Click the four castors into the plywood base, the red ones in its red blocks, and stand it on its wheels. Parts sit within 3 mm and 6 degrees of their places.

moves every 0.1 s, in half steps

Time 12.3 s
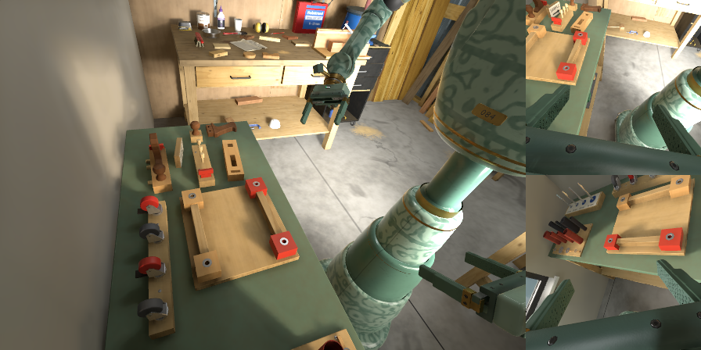C542 R554597422467556424431541560110e610519503 L595598307471553580595505531110e678549283

hold
B502497499
B507488496
B514476492
B520466488
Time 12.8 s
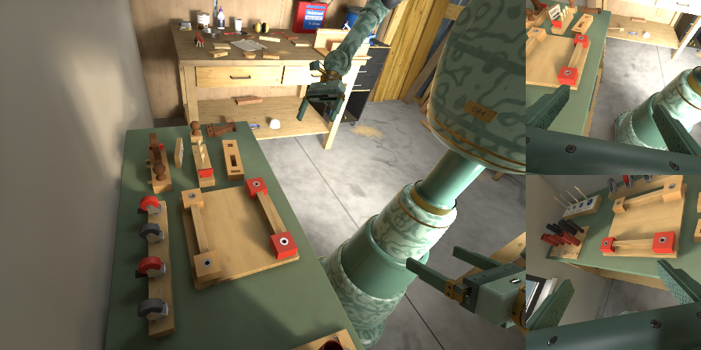C542 R549597428466556425432540561110e607519507 L588598312472553580595506529110e672549286

B525458485
B528453483
B529451483
B527453484
B524459485
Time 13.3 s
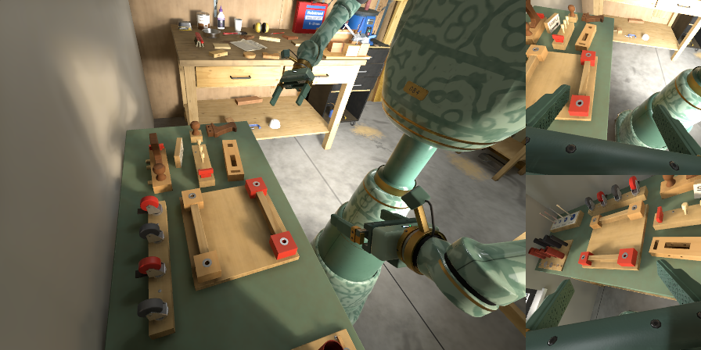C542 R527598451461556427436541565110e591519526 L559598333478553582597505523110e642549301

B520467488
B514477492
B507488496
hold
hold
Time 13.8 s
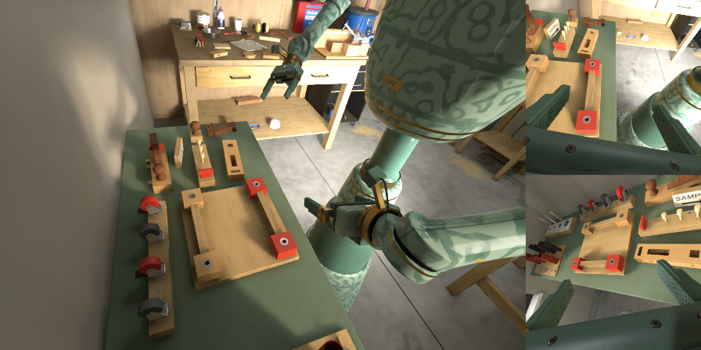C542 R520597459460556428437541566110e584519534 L549598340480554582598505521110e630549308

hold
hold
hold
hold
L501502498499500502500
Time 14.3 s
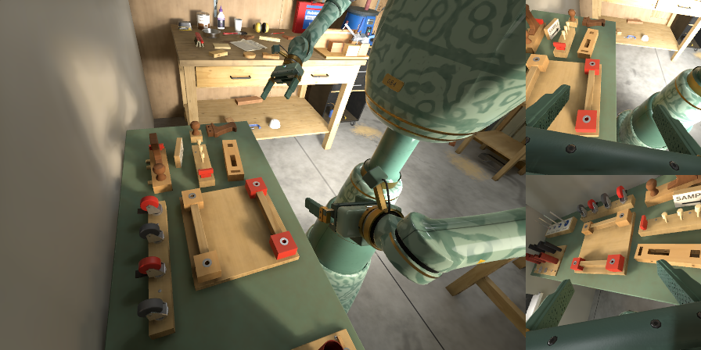C542 R520598459460556428437541567110e584519534 L549598340479554582598505521110e630549308

L495506497494502506500
L488510498488506509500
L479516498483508514500e485498499
L470520497479510518500e481496497
L464524492473514524500e476496498
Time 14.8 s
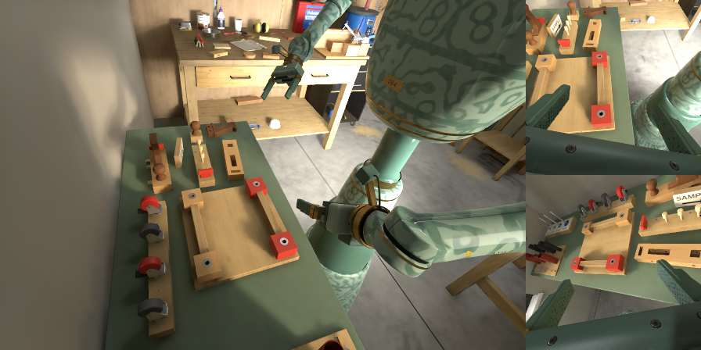C542 R520598459460556428437541567110e584519534 L544602339478562575597520512110e627549308

L457526488468518530500e472496501
L449526484460520535500e470496502
L440524481454526539500e467494503
L431522476448532542500e460492503
L422516472442538548500e457490504
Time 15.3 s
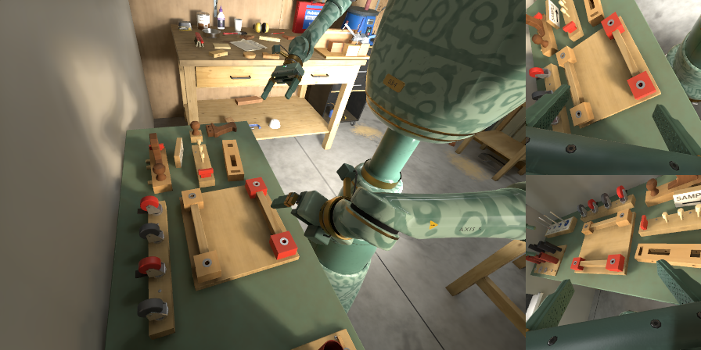C542 R520597459460556428437541567110e584519534 L528609334469579552582550473110e617548308

L413506467436544552500e455486503
L404494464428552554500e452484504
L395478464421558557500e450482505
L386458468414564558500e448478504
L380438474406570561500e445474505
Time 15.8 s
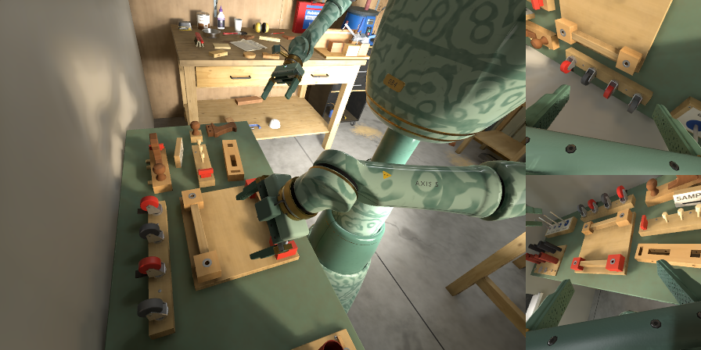C542 R520597459460556428437541567110e584519534 L500603325444581515523533408110e603543309

L376418485399576561500
L377398500391580559500
L383382519382584559500
L391370539376586558500
L403366561371586558500e448460513
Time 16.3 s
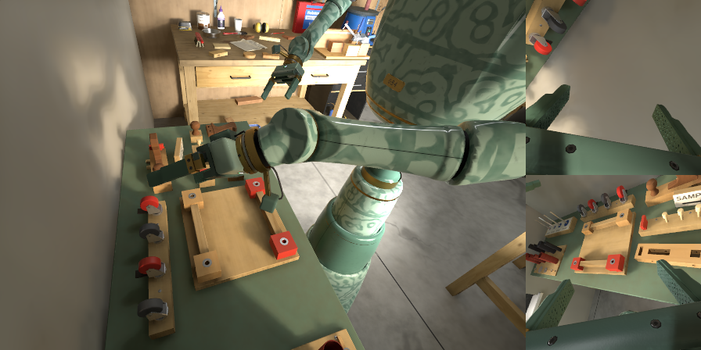C542 R520597459460556428437541567110e584519534 L469574329412547502461429441110e588533311

L421368583366584559500
L441378600361584559500
L461394611359584560500
L480416612359582558500
L497442607359580558500
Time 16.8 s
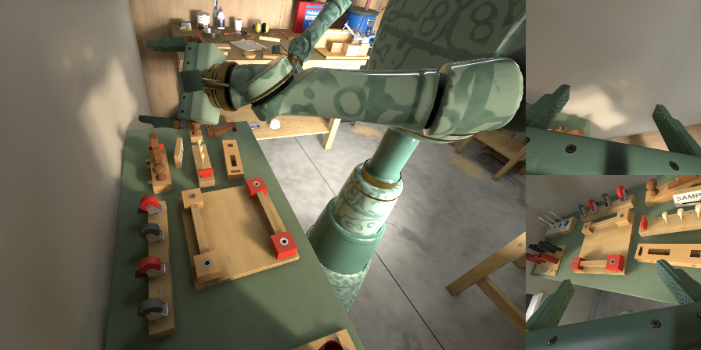C542 R520597459460556428437541567110e584519534 L457546356409520537514432572110e575519314

L509468593360578556500
L518492576362576553500
L521508550366574550500
L520520522371574546500
L518526496376572540500
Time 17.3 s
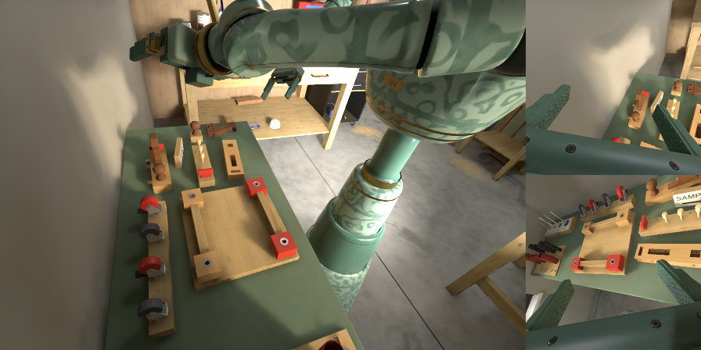C542 R520597459460556428437541567110e584519534 L461547370431546556572550548110e567506318

L514524469382566534500
L510520448387562528500
L503510431394556520500e484448517
L499500422401550515500e487456516
L496490418408544510500e490462515
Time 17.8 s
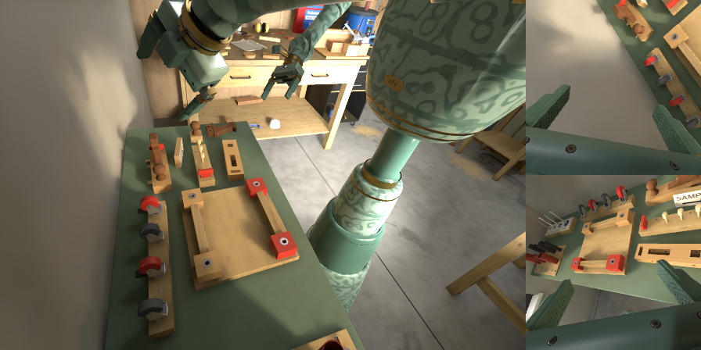C542 R520598459460556428437541567110e584519534 L462550353442578525558560445110e562491321

L495482418418538505500e491460516
L494472419427532501500e493464517
L496468427436526500500e494470511
L495468438446520498500e500480509
L495470450457516500500
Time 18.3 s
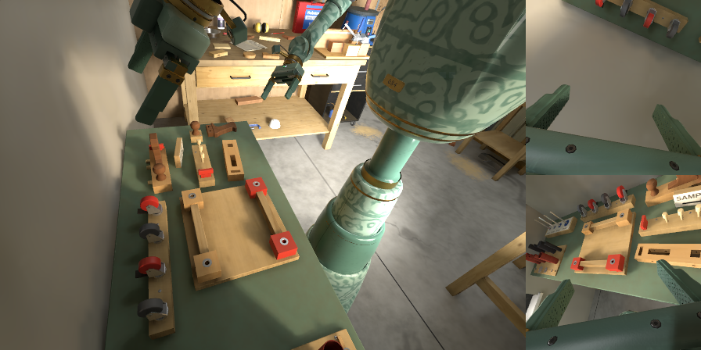C542 R520597459460556428437541567110e584519534 L460542333444583490537514408110e561483324

L498474462469510499500
L499482472478506499500
L500490487487504500500
L500496496
hold
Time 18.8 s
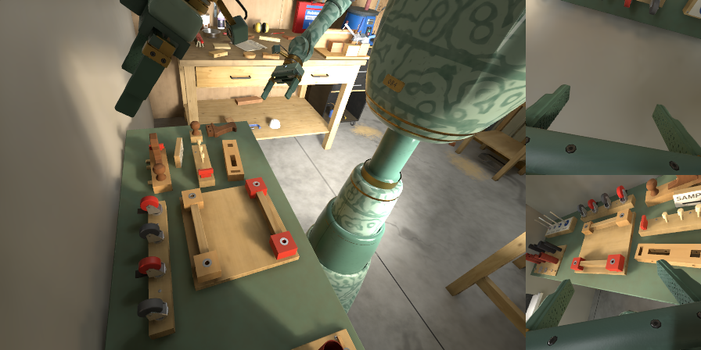C542 R520597459460556428437541567110e584519534 L460538328444581480533500406110e561480325

hold
R497500496501498503500
R491500488503494506500
R479500475509488514500
R467502464512482520500
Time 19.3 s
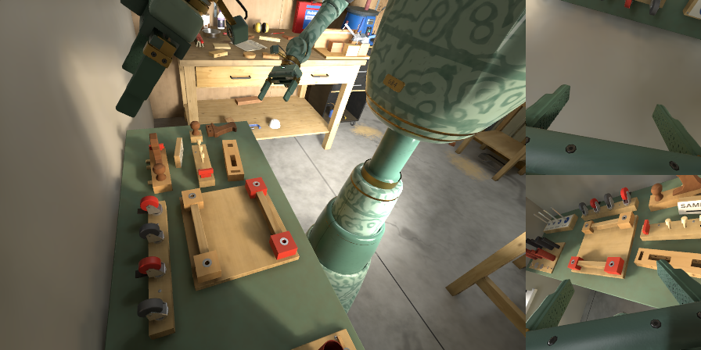C542 R517598455460556428430533564110e581520533 L460538328444581480533500406110e561480325

R461502459514478524500
R459502458514476524500
R459500458514476524500
R461496459514476525500
R462494461514474525500
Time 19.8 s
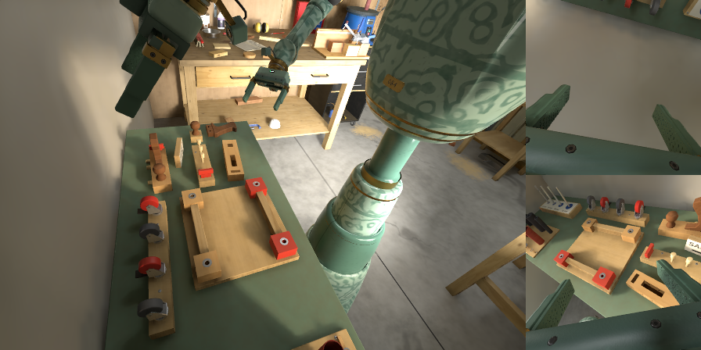C542 R506598443463557426413507549110e566523527 L460538328444581480533500406110e561480325

R460494460514474525500
R460492460514474524500
R460492460514474524470 L501500498501500498470
R459490462514474524500
R460490460515472522500 L502500501500500500500
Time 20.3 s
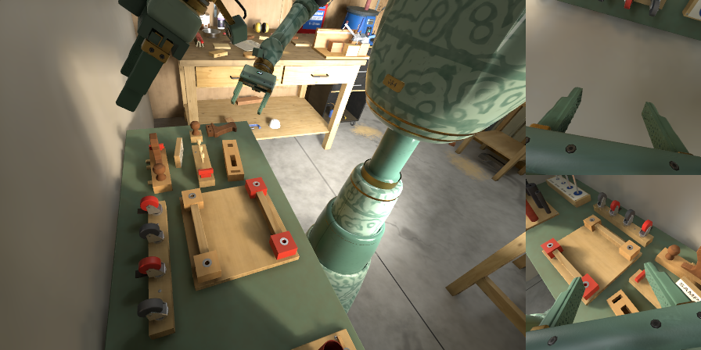C542 R495596433469559426405481525080e553524520 L460539328445581481533500406080e561480326

R461488463516472520500 L502498501
R462488461516474520500
R461486463516474520500
R461484463519474519500
R463482464521474520500
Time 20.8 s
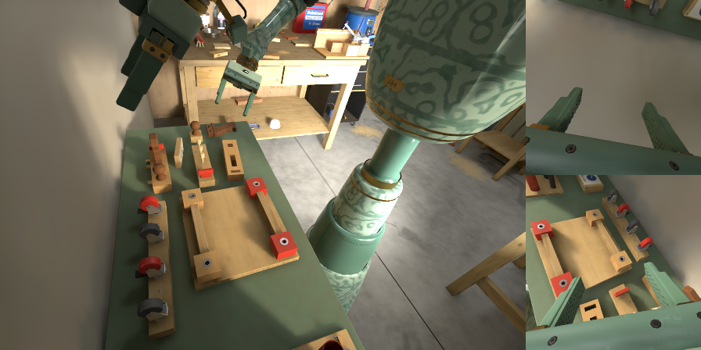C542 R484592422475566429408462496080e542524510 L460538328445581481533500406080e561480325

R463480464521474520500
R464478465521474520500
R464476465521476520500
R466474466521476520500
R468472467521476520500
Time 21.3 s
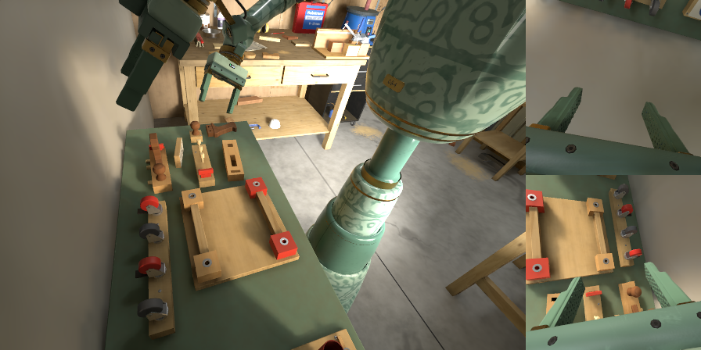C542 R475586412478574437421449467080e531520500 L460538328445581481533500406080e561480325

R470470468521476520500
R470468468521476520500
R470468468521476520500
R470468468521476520500
R471466469523478521500
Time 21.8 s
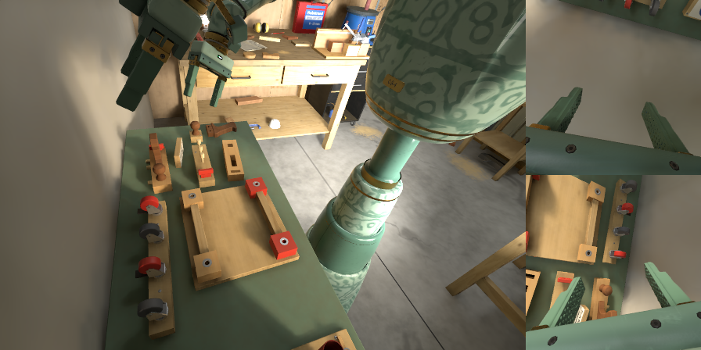C542 R466578403476581447442444440080e523514488 L460539328445581481533500406080e561480325

R473464470523478521500
R473462470521476520500
R473462470522476519500
R475462471524478520500
R475462471523478521500
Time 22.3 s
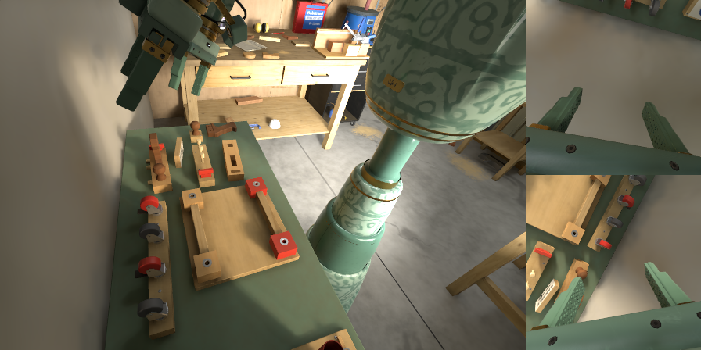C542 R459568395471586459468451419080e517505476 L460539328445581481533500406080e561480325

R475460471523476521500 L503500499
R477458472521476520500
R476458473521478520500
R476456473523478521500 L502498501
R477456472523476521500
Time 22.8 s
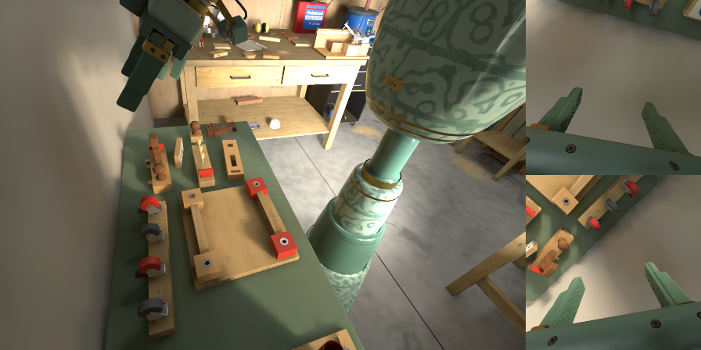C542 R452557387462587469496465406080e514496464 L460539328445581481533500406080e561480325

R478456472523476521500
R478454472521478520500
R478454472521478520500
R480454473523478521500
R480454473523478521500
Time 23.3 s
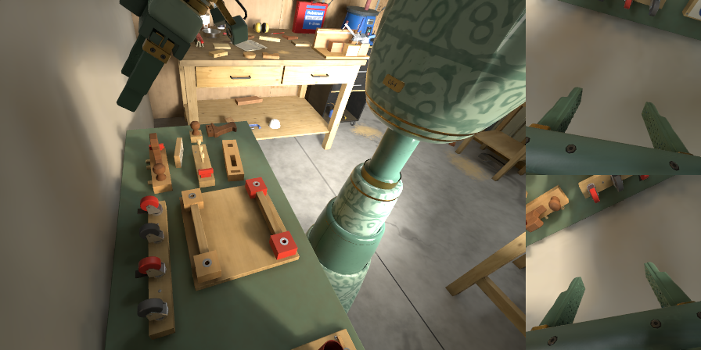C542 R446545380451584478521487403080e514488452 L460539328445581481533500406080e561480325

R484458475520480518500
R485466481517484516500
R491476488510490510500
R496486495506494506500
hold
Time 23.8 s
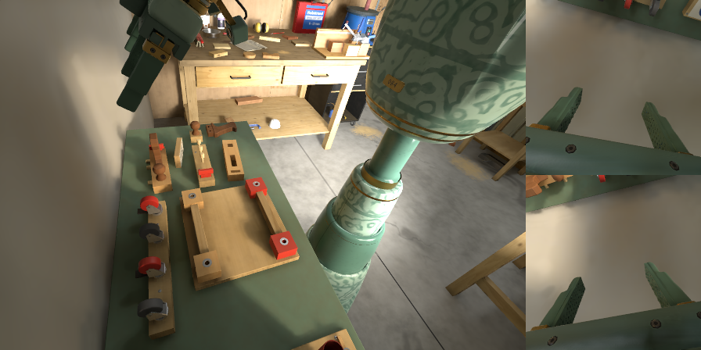C542 R443539376445581481533500405080e515484445 L460539328445581481533500406080e561480325

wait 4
R503498499 L504498502
hold
hold
hold
R502500501 L502500501
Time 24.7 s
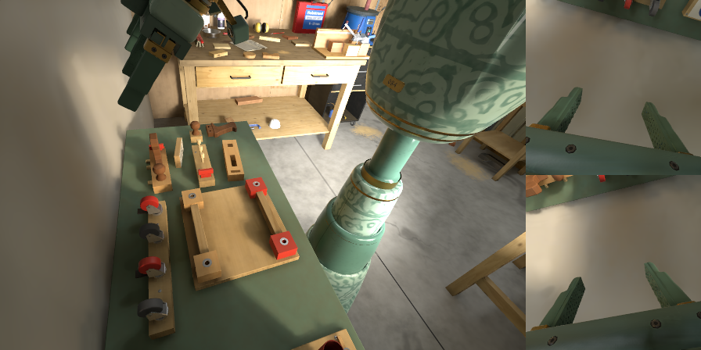C542 R444539376445581481532500405080e515484445 L461538328445581481533500406080e561480325

R502506501 L502504501
R502512501e499510502 L503512499e499516497
R502518501e499516502 L502518501e498524499
R502524501e500522500 L502526501e497526501
R500530500e500526500 L500528500500500500500e499530502
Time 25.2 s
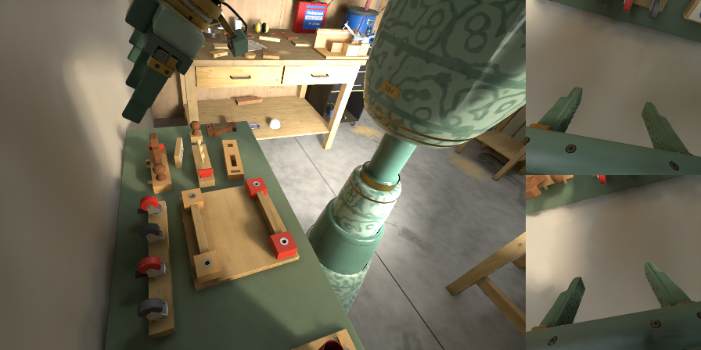C542 R444543376445581481532500405080e515487445 L461543328445581481533500406080e561484325

R503538499e500536500 L502538501e500538500
R502544501e499542502 L502544501e500544500
R500546500e500542500 L500546500e500546500
R500552500e498546499 L500552500e498550499
R502546501e500540500 L502546501e501544498
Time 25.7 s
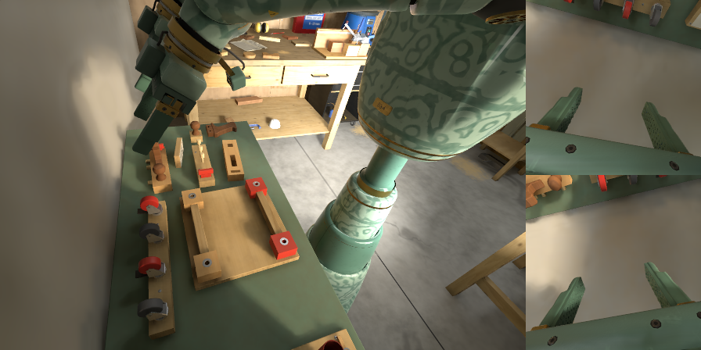C542 R444557376445581481533500405080e515498445 L461557328445581481533500406080e561496325

R502542501e499538502 L503542499e499540497
R502542501e499542502 L503542499e498542499
R502542501e497542501 L500542500e498542499
R500542500e497540501 L500542500e498540499
R500542500e497540501 L502542501e499542497
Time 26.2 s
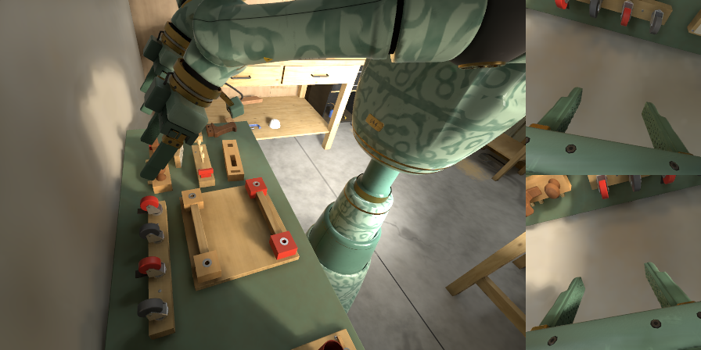C542 R443569376445581481532500405080e515509445 L461569328445581481533500406080e560507324

R502544501e497542501 L502542501e499544497
R502540501e496540503 L502540501e499540497
R502540501e496540503 L502542501e497540496
R502544501e496544500 L502544501e498542495
R501546498e497544501 L500544500e497544496
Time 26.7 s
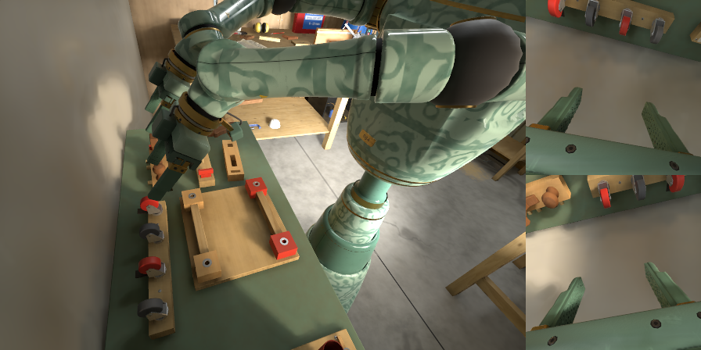C542 R444581376445581481532500405080e514521445 L461581328445581481533500406080e560518323

R501546498e497542501 L500546500e497544496
R500540500e496538503 L501540498e497540496
R502532501e495534504 L503532499e498532495
R502534501e496532503 L502534501e498532495
R502542501e495536502 L502542501e497540496
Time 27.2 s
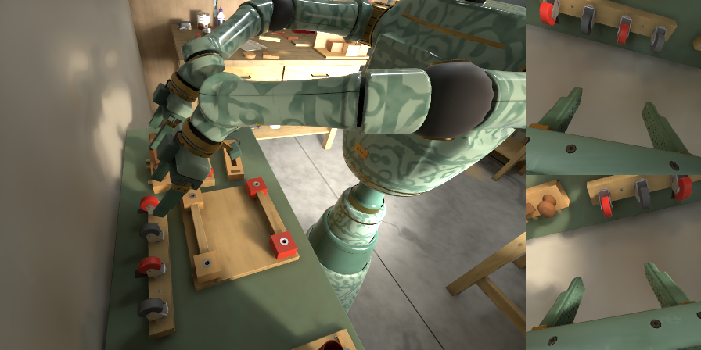C542 R444592376445581481532500405080e513531445 L461591328445581481533500406080e560529322

R500540500e495536502 L500540500e497538496
R500536500e494536503 L500538500e497536494
R502540501e494540503 L502540501e495538493
R502544501e494542503 L502544501e497540494
R500538500e495536502 L502538501e497534494
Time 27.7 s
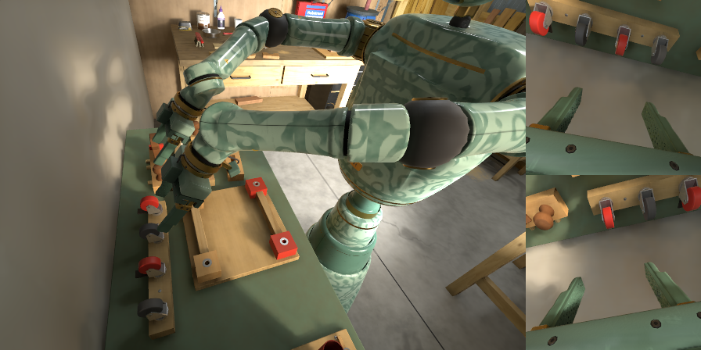C542 R444603376445581481533500405080e511541446 L460603328445581481533500406080e559539320

R500532500e495530502 L502532501501500498500e497530494
R502540501e494536503 L502538501e497536494
R502540501e494536503 L502538501e495536493
R500534500e494532503 L500534500e496532491
R502538501e491536504 L501540498e496534491
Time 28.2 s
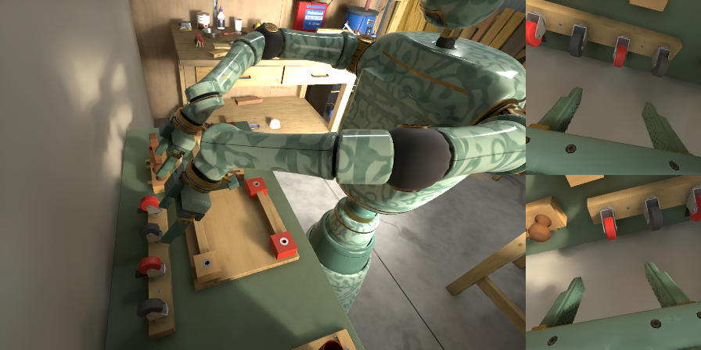C542 R443613376445581481532500405080e509550447 L460613328445582481533500406080e558548318

R502546501e491540504 L503546499e494540490
R500542500e491538504 L500542500e495538488
R500540500e491538504 L500540500e494536490
R502542501e489540503 L502542501e494538490
R502540501e489538503 L502540501e495536488
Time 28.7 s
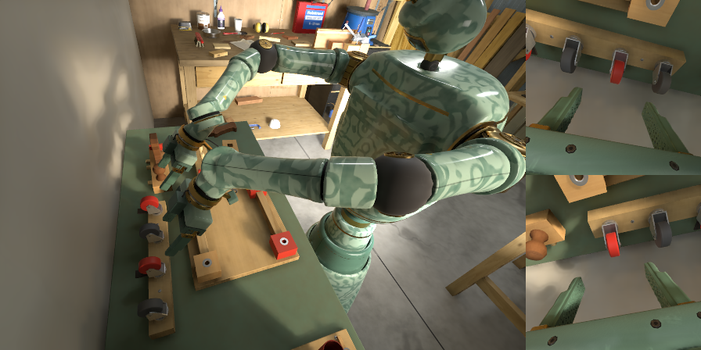C542 R443625376445581481533500405080e507561448 L460625328445582481533500406080e556558316

R502542501e489538503 L502542501e495536488
R502542501e489536503 L502542501e494536490
R502538501e489534503 L500538500e494534490
R502534501e488532505 L502534501e495532488
R502530501e488532505 L502530501e496528486
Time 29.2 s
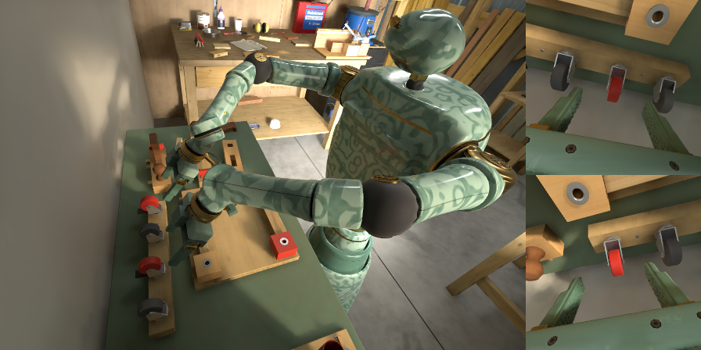C542 R444636376445581481532500405080e504570449 L461636328445582481533500406080e555568313

R500522500e491524504 L502522501e497522489
R500514500e494516503 L502514501e498516492
R503508499 L502508501499500502500
hold
R502500501 L502498501
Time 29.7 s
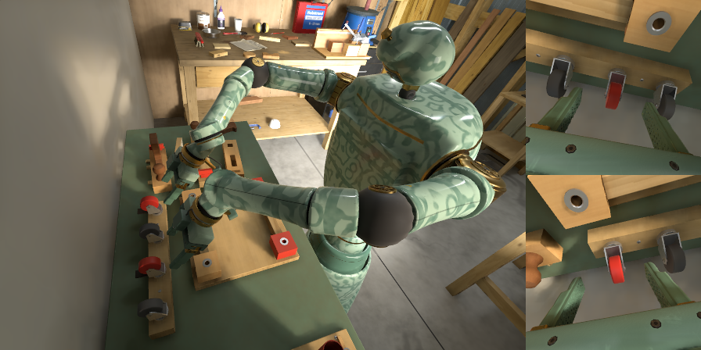C542 R444638376445581481532500405080e502574450 L461638328445581481533500406080e554571311

L502500501
hold
hold
R496506498 L496506498
R491512495499500502466 L489512494500500500466
R480528491497502501500 L479526489500502500500
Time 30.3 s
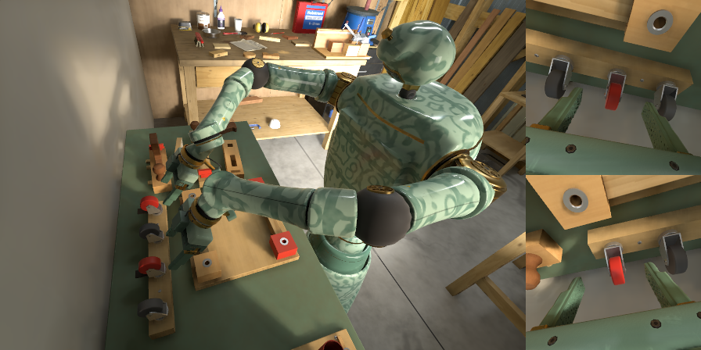C542 R443640376444581481532500405078e502575449 L460640328445581481533500406066e554573312

R469540486 L468540483499502502500
R466548484500502500500 L463548480
R468546487 L464548483
R475538491 L472540489
R480528494 L479532493
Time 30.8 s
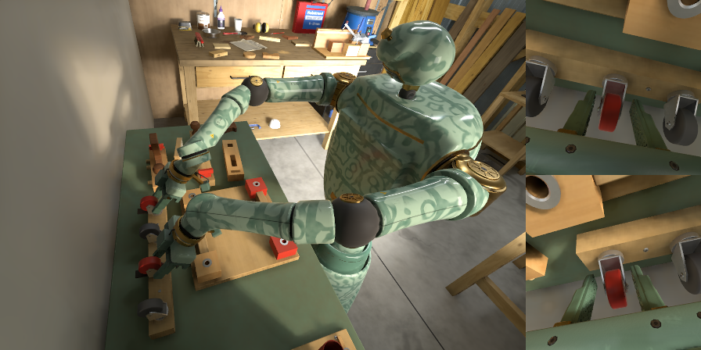C542 R434651372444581481531499405046e503586440 L451651323445581481532500405046e549586319

R490514497 L487520495
R496506498 L495510497
L498502499
hold
hold
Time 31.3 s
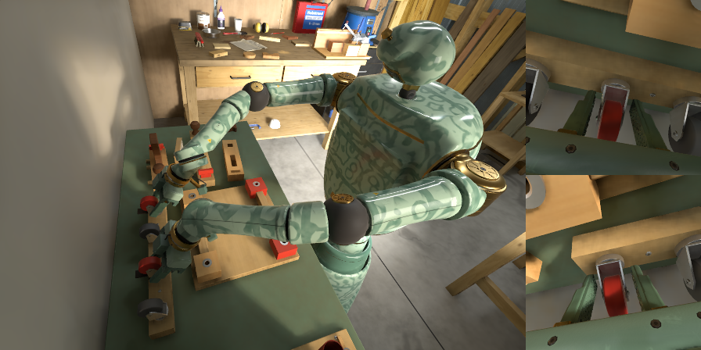C542 R433654372444581481531499405046e504588438 L449654323444581481532500405046e548590322

R502498501500500500460 L500498500500500500460
R502498501500500500460 L502498501500500500460
R500498500500500500460 L503498499500500500472
hold
hold
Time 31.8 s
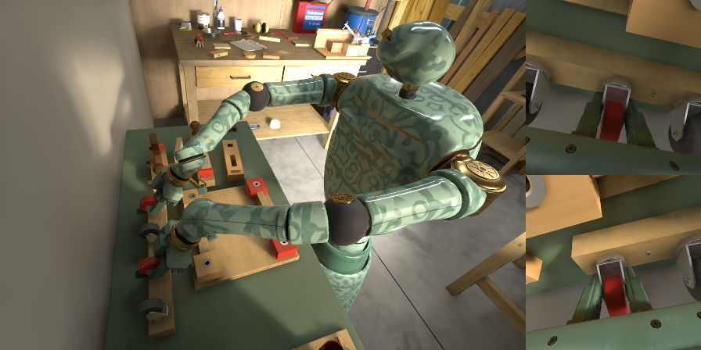C542 R433654372444581481531499405028e504588438 L449654323444581481532500405029e548590322

R502492501 L500492500
R502482501 L500482500
R502460501 L502460501
R502442501 L504442502
R504434502 L506432501
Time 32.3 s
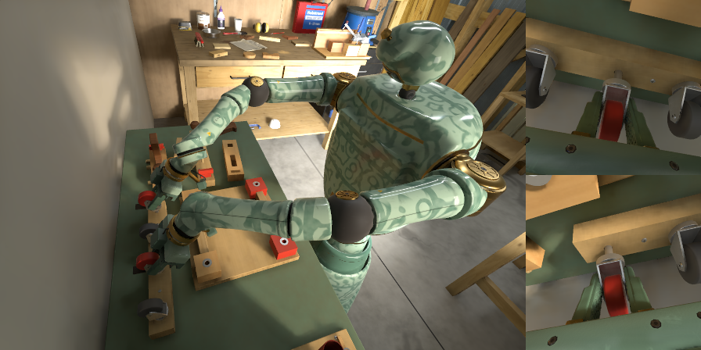C542 R433646372444581481531499405028e504584439 L449647323444581481532500405029e549585320

R509436505500502500500 L510436503
R527450512 L527452508
R548470521500504500500 L551470516
R571484532499506502500 L578484524
R590494539500508500500 L596492529
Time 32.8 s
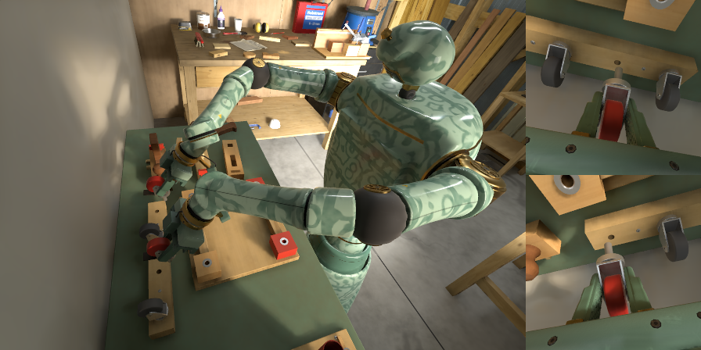C542 R442636376443580483528499404028e503573449 L459636326444580481532500405029e554571311

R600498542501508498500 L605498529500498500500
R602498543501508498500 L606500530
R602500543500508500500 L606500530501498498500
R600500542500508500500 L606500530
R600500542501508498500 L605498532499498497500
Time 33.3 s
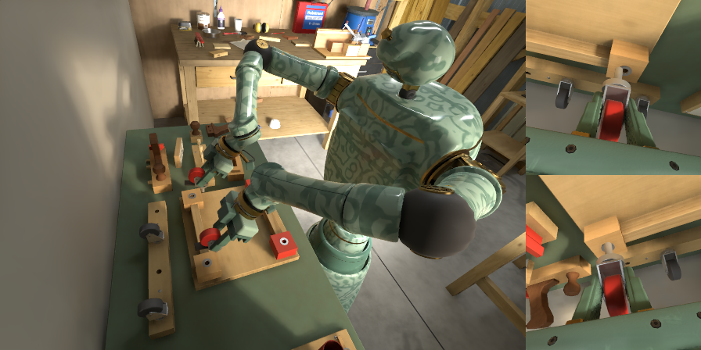C542 R469635387442580486521499402028e504563461 L486636334444580480534500406029e565560300

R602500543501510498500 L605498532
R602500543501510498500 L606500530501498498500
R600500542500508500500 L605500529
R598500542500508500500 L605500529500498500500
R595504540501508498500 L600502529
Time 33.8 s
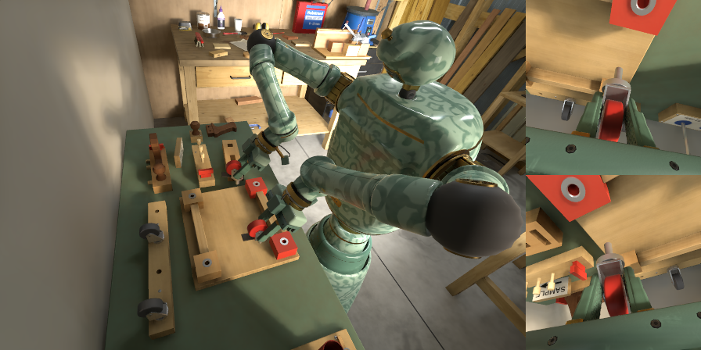C542 R495635399441580491514499401028e506557464 L514636342444580479535500406029e570553298

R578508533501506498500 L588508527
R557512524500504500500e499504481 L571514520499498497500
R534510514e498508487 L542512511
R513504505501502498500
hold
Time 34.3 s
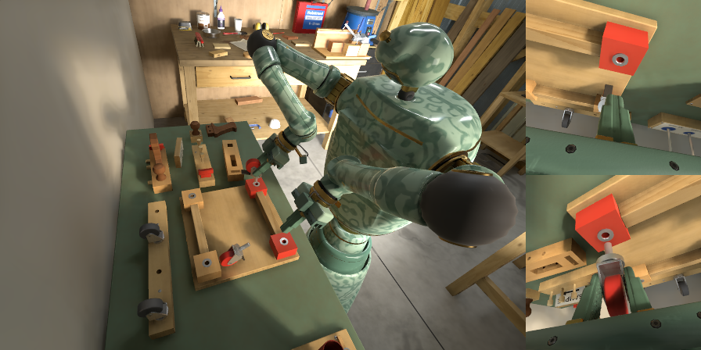C542 R508638404442581493510499401028e506557461 L529638347445581478536500407000e569552300

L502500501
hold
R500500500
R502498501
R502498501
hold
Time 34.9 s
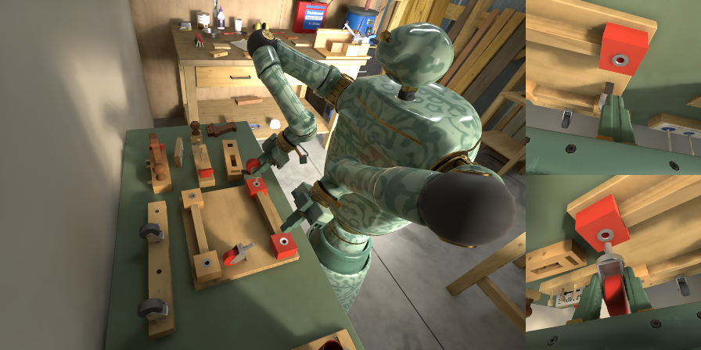C542 R508638404442581493510499400028e506557461 L529638347445581478536500407000e569552300

L501498498500498500500
L500496496500492500540
L497494489502484501540
L494494486502476501540
L493494480502468501528
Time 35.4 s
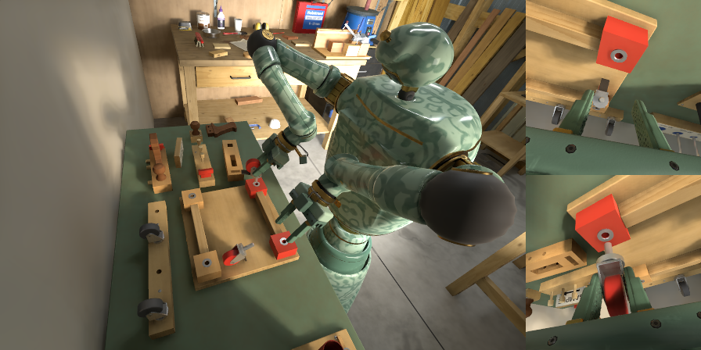C542 R508638404442581493510499400028e506557461 L528637345448581473546501411052e569552301

L493494480504464502500
L490494481504462502500
L492496482502462501500
L492496482502462501500
L492494482504462502500
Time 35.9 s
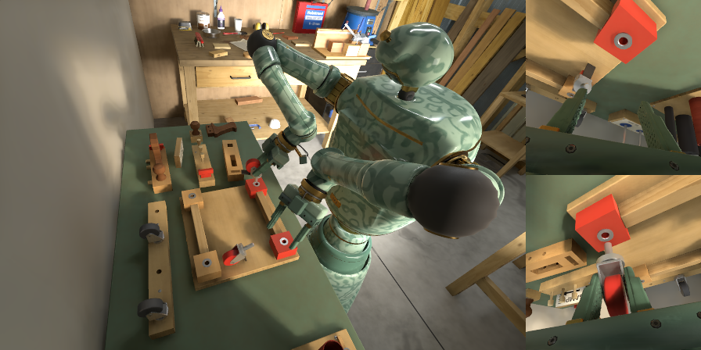C542 R508638404442581493510499400028e506557461 L526636340459581459574504433068e566552303

L492494482504462502500
L492494482504462502500
L492496485504462502500
L491496486503462499500
L491496486503464499500
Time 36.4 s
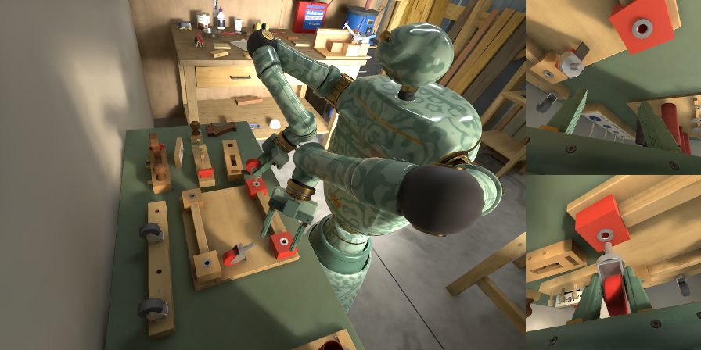C542 R508638404442581493510499400028e506557461 L523635335474582449593506463068e564554305

L491496486504462502500
L491496486504462502500
L492498489502462501500
L491498491502464501500
L491498491504464502500
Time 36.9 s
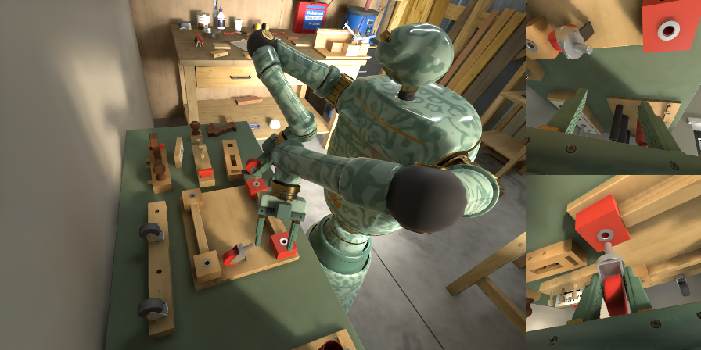C542 R508638404442581493510499400028e506557461 L521634332493584446600508498068e561556307

L491498491504462502500
L490498493504462502500
L489500494502462501500
L489500494502462501500
L491500495504464502500e488520505
